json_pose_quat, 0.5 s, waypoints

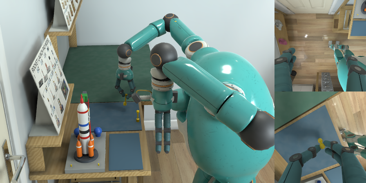R 380 -382 106, 0 -1 -100, -93 36 -1, 7, tips 0 -7 144, 12 16 146, -12 20 147. L 259 391 370, 0 0 -100, 0 -100 0, 126, tips 0 75 145, 12 -74 147, -12 -74 147. Base. Camera 338 1277 941, -1 -90 -44, -100 1 0
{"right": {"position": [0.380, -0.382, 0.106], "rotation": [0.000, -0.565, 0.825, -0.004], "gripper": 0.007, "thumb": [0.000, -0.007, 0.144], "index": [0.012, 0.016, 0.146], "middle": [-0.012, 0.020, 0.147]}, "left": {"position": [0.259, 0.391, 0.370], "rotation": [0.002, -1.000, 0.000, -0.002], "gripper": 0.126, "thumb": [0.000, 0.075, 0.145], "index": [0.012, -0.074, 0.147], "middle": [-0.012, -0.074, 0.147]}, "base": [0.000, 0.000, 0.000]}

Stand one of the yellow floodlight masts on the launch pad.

{"right": {"position": [0.393, -0.173, 0.109], "rotation": [-0.016, -0.565, 0.825, 0.011], "gripper": 0.000, "thumb": [0.000, 0.003, 0.139], "index": [0.012, 0.003, 0.141]}, "left": {"position": [0.259, 0.391, 0.369], "rotation": [0.001, -1.000, 0.000, -0.001]}}
